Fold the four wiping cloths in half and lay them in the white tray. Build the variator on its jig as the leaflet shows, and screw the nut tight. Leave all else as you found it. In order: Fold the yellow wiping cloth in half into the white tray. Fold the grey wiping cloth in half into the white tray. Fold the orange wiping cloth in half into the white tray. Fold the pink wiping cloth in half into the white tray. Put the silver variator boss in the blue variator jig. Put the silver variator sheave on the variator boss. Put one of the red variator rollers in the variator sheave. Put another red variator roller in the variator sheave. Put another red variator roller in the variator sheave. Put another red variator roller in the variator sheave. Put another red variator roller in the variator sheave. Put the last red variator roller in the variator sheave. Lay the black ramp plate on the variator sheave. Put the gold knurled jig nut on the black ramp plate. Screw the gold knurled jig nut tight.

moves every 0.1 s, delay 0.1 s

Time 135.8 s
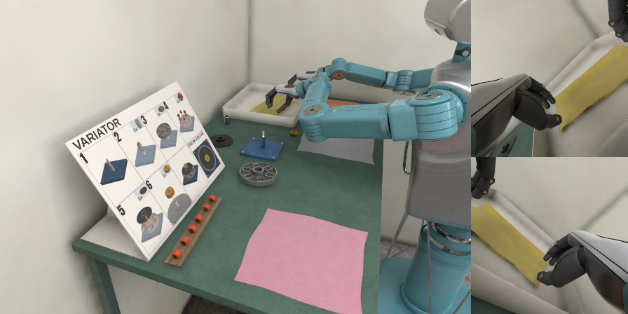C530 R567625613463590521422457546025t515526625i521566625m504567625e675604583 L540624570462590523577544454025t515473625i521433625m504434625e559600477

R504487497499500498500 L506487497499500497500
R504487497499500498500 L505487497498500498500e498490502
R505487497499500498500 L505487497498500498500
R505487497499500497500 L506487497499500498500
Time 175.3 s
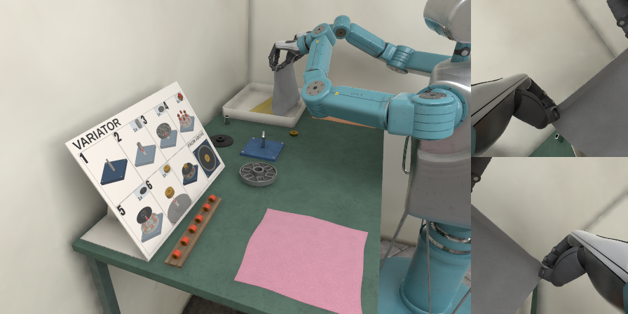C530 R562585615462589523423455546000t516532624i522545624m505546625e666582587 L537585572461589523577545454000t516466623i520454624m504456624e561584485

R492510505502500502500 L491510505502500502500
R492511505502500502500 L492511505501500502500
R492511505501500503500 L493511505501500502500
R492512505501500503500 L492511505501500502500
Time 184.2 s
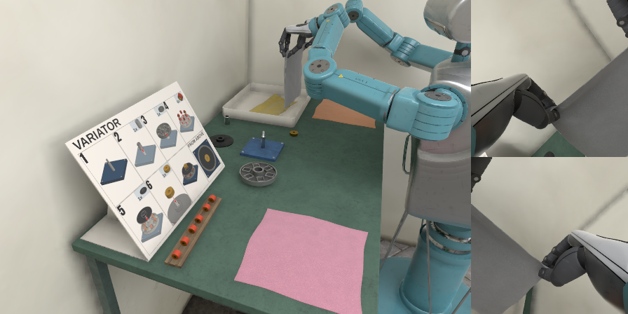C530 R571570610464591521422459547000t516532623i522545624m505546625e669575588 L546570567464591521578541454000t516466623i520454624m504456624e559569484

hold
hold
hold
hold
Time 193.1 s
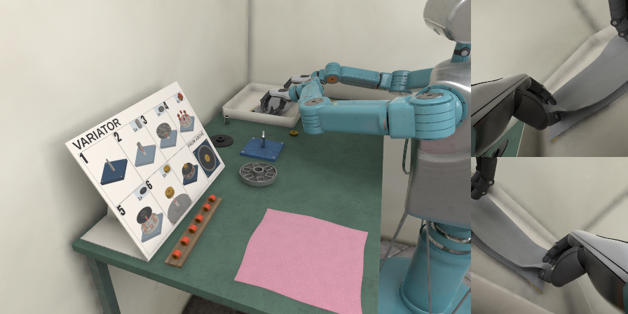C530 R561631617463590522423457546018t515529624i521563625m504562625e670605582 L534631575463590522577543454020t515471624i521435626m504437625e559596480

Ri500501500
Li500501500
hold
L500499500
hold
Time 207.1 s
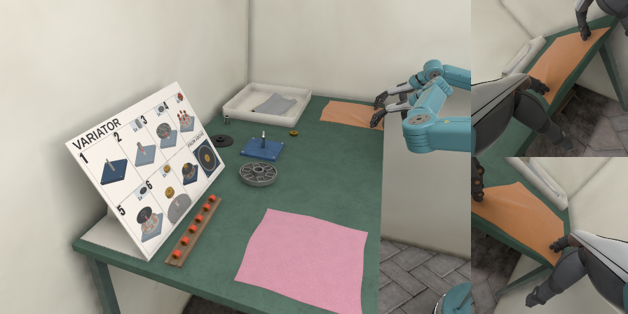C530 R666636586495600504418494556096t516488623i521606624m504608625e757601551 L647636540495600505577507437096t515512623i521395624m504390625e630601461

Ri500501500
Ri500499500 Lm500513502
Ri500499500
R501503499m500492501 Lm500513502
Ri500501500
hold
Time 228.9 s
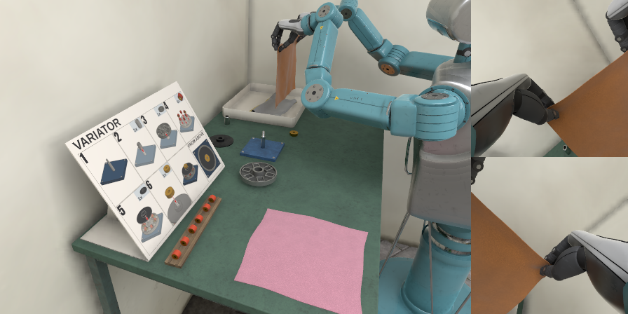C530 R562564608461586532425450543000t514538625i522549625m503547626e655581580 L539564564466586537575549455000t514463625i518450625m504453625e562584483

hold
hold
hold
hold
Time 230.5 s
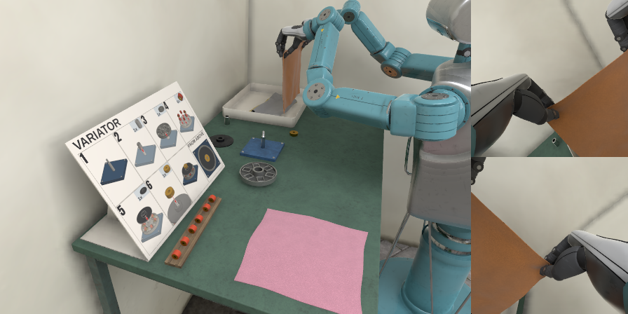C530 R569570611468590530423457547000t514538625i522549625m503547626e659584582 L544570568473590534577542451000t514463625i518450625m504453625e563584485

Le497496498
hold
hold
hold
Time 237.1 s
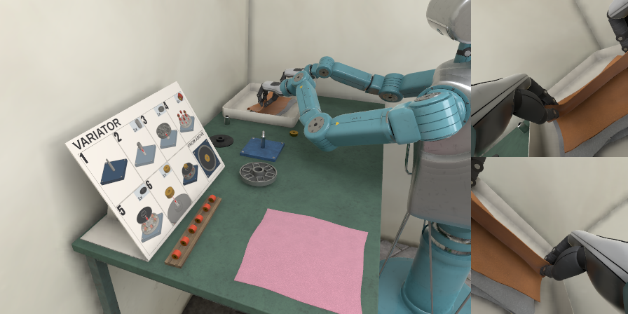C530 R555624620466589531424455547000t514538625i522549625m503547626e657606573 L530624578471589535576544452000t515462625i523451625m504453625e566608477

R504505498 L503505498
L501502499500500499500
hold
L500500500
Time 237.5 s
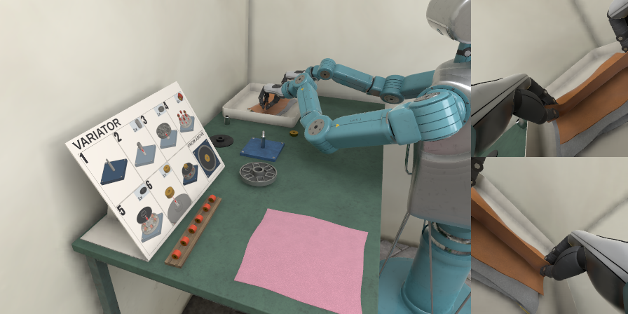C530 R556626620467589530424456547000t514538625i522549625m503547626e659608573 L531625577472589535576543452000t515462625i523451625m504453625e566610476

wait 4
R500501500 L501501500
R501502500 L503503499
R502505501 L505505499
R503506501499500499500 L506505499
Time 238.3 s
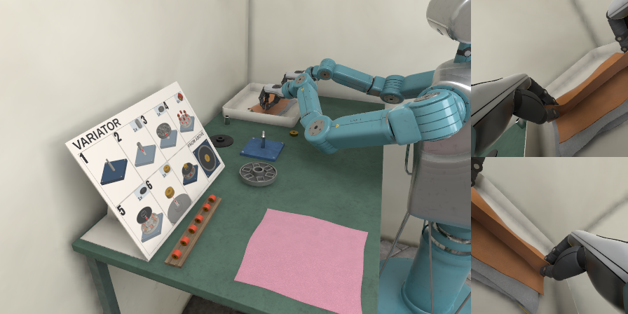C530 R556626620467589530424456547000t514538625i522549625m503547626e659608573 L531626577472590535576543451000t515462625i523451625m504452625e566610476

R503506501 L507506499
R503505501 L507506498e500503498
R503505501 L506505499e499502498
R502504501 L504503499
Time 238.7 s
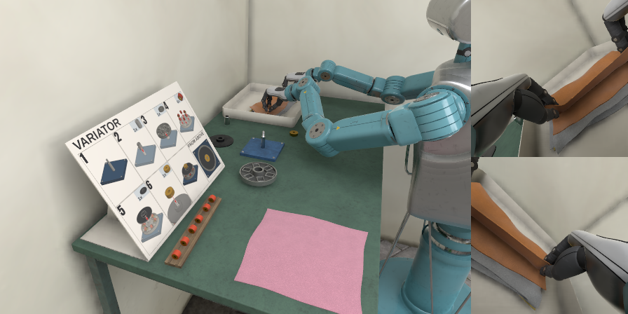C530 R558628620468590530423457548000t514538625i522549625m503547626e660609573 L534628576472589535576543452000t515462625i523451625m504452625e567612475

hold
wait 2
L500501500
Rt502517494i499491496m501496497 Lt502484494i497510496m500503498
R500499500t501506497i499501499m501505499 L500500500t501495497i498500499m500494500
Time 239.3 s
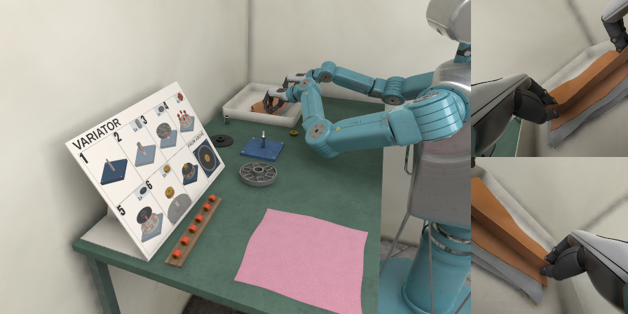C530 R558629620468590530423457548000t514538625i522549625m503547626e660610573 L535629576472589535576543452000t515462625i523451625m504452625e567613475

Rt501494499i499511500m500517501 L500499500t501506499i500485501m500486500
Rt501490499i500517500m500519501 Lt501511500i500483500m500483501
Rt501488500i500518500m501515501 L500499500500500501500t501513500i499483499m500485500
Rt500492500i500511499m501506499 L500500500t500508500i499492499m500492500
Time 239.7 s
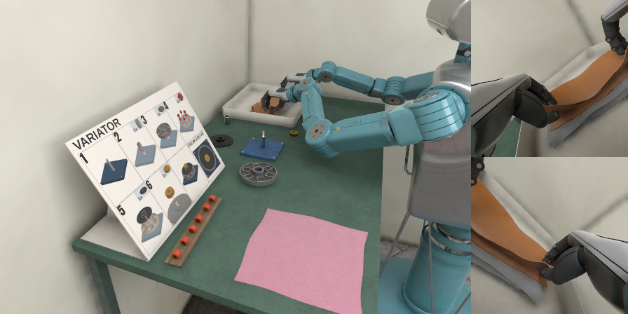C530 R558629620468590530423457548014t515532624i521560625m503563626e660610573 L535629576472589535576543452015t515468624i522438626m504438625e567613475

Rt500497500i500504500 Lt500502500i499498500m500498500
hold
Ri500499500
Ri500499500 L500499500
R500499500
hold
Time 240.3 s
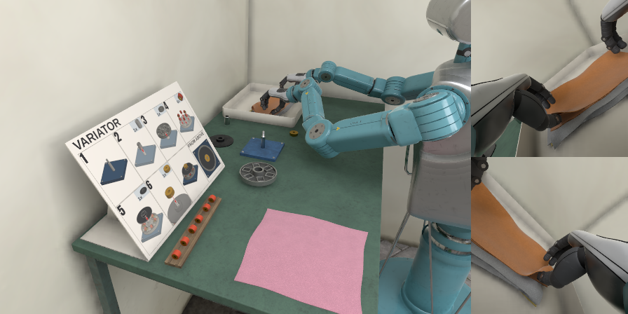C530 R558629620468590530423457548024t515527624i521567625m504566625e660610573 L535629576471589535576543452024t515473624i521433625m504434625e567613475

R500498500 L501498500
R501497499501499501500 L501497499
R503495498 L503496498
R505494497 L505494497
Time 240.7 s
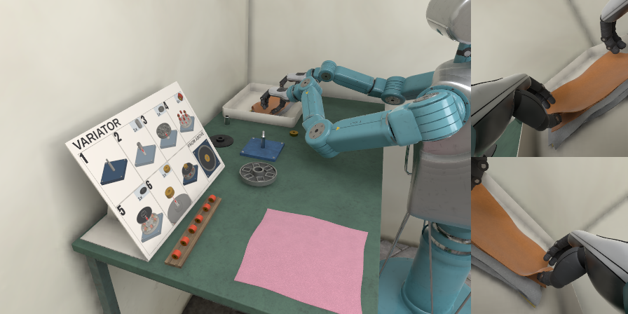C530 R558628620467590530423456547024t515527624i521566625m504566625e661610574 L536628576471589535576543451024t515473624i521433625m504434625e567613475

R506492497 L506492497
R507490496 L507490496
R507489496 L507489496
R506488497499500499500 L507488496499499499500
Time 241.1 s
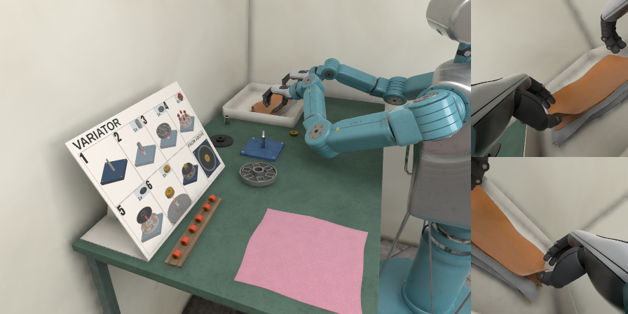C530 R561625619467589530423456546024t515527624i521566625m504566625e663610575 L538625574471589535576543452024t515473624i521433625m504434625e566613475

R505487498499500498500 L506487497
R504486498499500498500 L506486498499500499500
R504486497499500498500 L505486497499500498500
R505487497499500498500 L505486497499500497500
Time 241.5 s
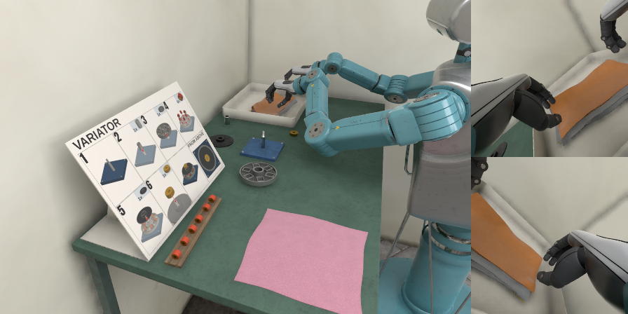C530 R563619617468590529423458547024t515527624i521566625m504566625e664609576 L541620573472590534577542452024t515473624i521433625m504434625e566611475

R505488497499500498500 L505488497498500497500
R506488497498500498500 L505489498498500498500
R507488496498500497500 L505489498499500498500
R508490495499500497500 L506489497499500498500
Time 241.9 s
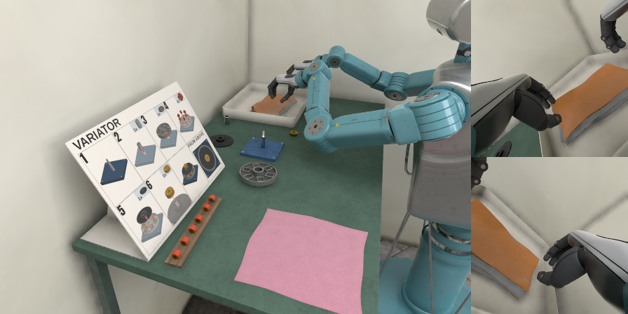C530 R565614616471592527421461548024t515527624i521566625m504566625e665606578 L543614571475592532578538451024t515473624i521433625m504434625e566609477

R508490495499500497500 L506490496498500497500e497492502
R509490496498500497500 L506490497498500497500
R509491495498500497500 L504491497498500497500
R509493495498500497500 L504493498498500497500
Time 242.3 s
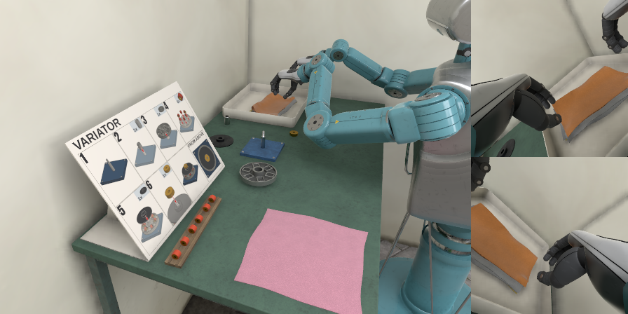C530 R569610614475593525420465549024t515527624i521566625m504566625e665604579 L545610570479593530580534450024t515473624i521433625m504434625e565606478

R507494496 L503494498499500498500
R505496497499500498500 L503496499499500498500
R503498498 L502497499
hold
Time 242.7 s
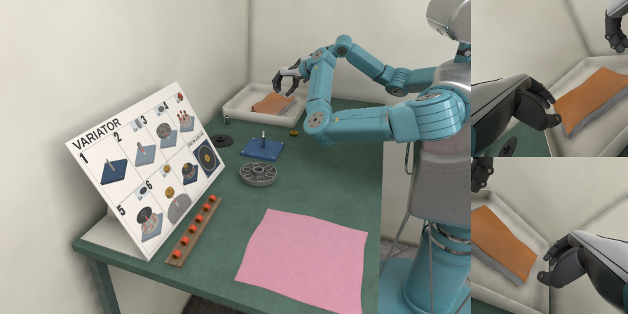C530 R572607612478595523419469549024t515527624i521566625m504566625e666603580 L547607569482594528581530449024t515473624i521433625m504434625e565605479

L500500500
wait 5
L501500500
hold
hold
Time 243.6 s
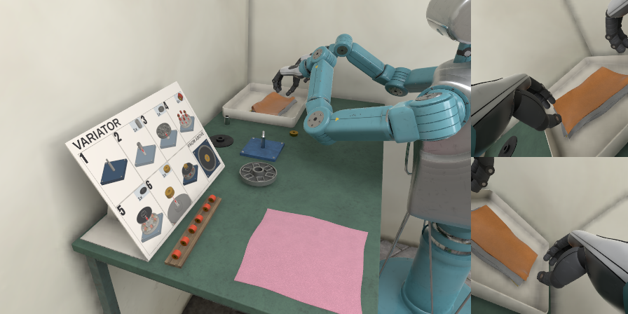C530 R572607612479595523419470549024t515527624i521566625m504566625e666603580 L547607569483595527581530449024t515473624i521433625m504434625e565604479

hold
B498501501
B494505503
L500500499 B489511506
B484516509
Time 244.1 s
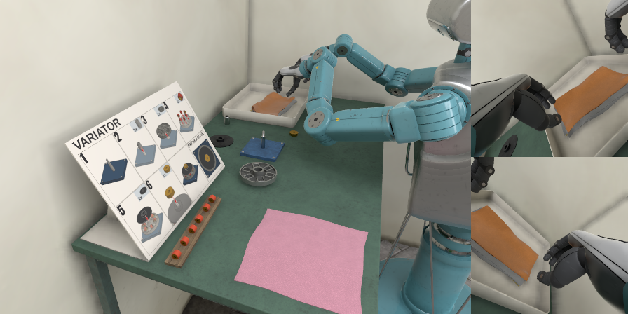C530 R572607610478595523418470549024t515527624i521566625m504566625e666603579 L547607567482595527581530449024t515473624i521433625m504434625e565604478

R500499499 B478521512
B473527515
B468531518
B464535520
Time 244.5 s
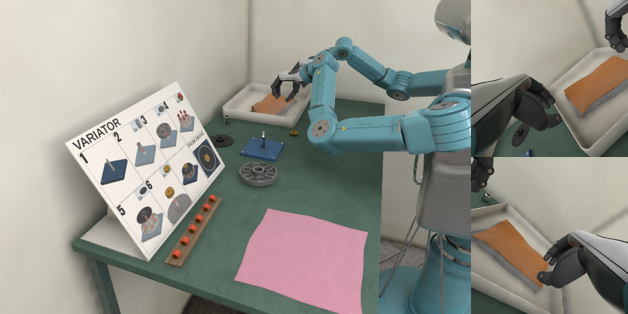C530 R567607594478595522417470546024t515527624i521566625m504566625e662603565 L544607550481595526583530452024t515473624i521433625m504434625e565604461

B460538522
B457541524
B454544525
B452546526
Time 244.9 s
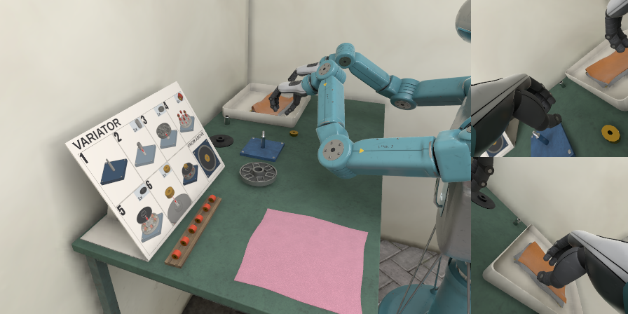C530 R559607562476595521414470540024t515527624i521566625m504566625e656603540 L539607516480595525586530458024t515473624i521433625m504434625e566604429

B450547527
B449548528
B449548528
B450548528
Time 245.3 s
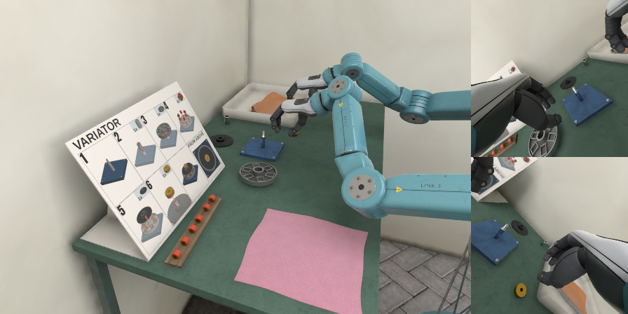C530 R553607521475595519411470533024t515527624i521566625m504566625e651603508 L536607474478595524589530465024t515473624i521433625m504434625e571604390

B451547527
B453545526
B456542524
B459539523
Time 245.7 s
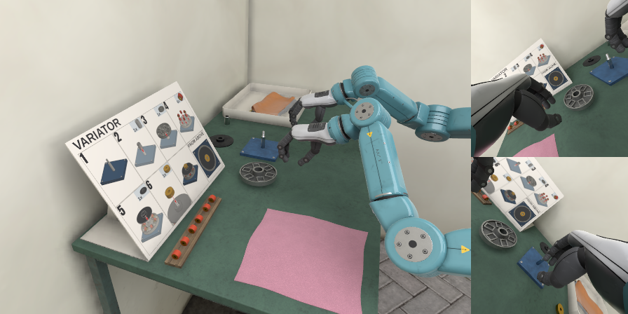C530 R549607480473595517408470525024t515527624i521566625m504566625e648603476 L537607432476595522592530473024t515473624i521433625m504434625e578604351

B462536521
B466533519
B471528516
B476523513
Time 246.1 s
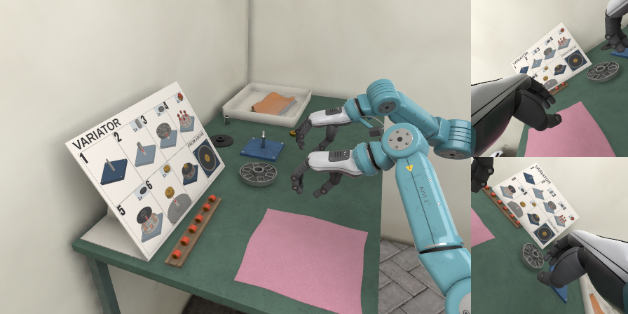C530 R549607448472595515407469519024t515527624i521566625m504566625e648603450 L540607400474595520593530479024t515473624i521433625m504434625e587604321

B481518510
B487514508
B492508505
hold
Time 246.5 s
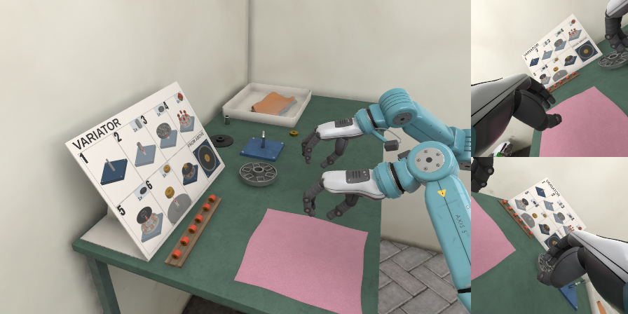C530 R550607432471595514406469516024t515527624i521566625m504566625e649603437 L543607383474595519594530482024t515473624i521433625m504434625e592604306

hold
hold
hold
hold
